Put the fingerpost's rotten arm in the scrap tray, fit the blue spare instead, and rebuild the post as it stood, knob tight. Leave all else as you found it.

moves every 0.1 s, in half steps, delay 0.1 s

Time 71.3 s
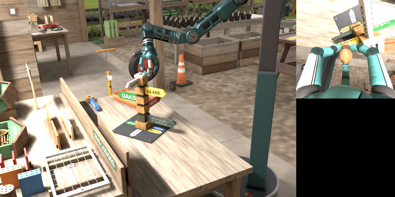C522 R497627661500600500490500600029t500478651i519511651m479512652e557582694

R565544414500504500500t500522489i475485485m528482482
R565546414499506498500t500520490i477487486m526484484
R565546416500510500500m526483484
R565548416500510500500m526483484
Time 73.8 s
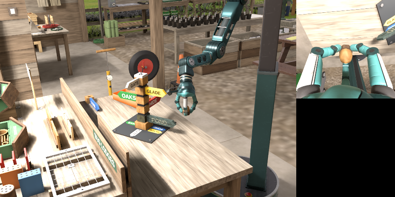C522 R539661605500600500516500599029t500478651i519511651m479512652e588599670

R500510500m525482484e500510500
R500520500m525482484e500522500
R500532500m525482484e500534500
R500542500m525482484e500540500
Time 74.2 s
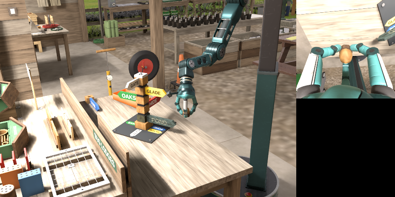C522 R539664605500600500516500599029t500478651i519511651m479512652e588601670

R500550500m525482484e499542498
R500548500m525482484e500540500
R500542500m525482484e500540500
R500540500m525482484e500540500
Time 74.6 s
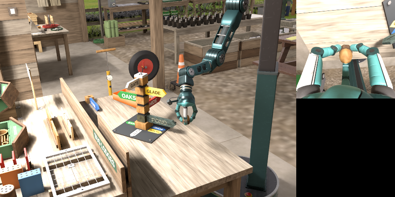C522 R539674605500600500516500599029t500478651i519511651m479512652e587610670

R500540500i478487487m525482484e500540500
R500538500m525482484e500540500
R500538500m525482484e500540500
R501538502m525482483e500540500
